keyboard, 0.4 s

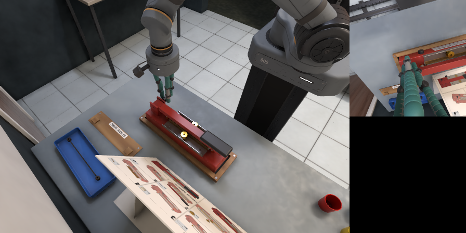R -45 562 513, 1 100 -1, 97 -1 -25, 20. Base. Camera 665, -2 80 59, 100 3 0

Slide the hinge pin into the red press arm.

> a5 s6 x9
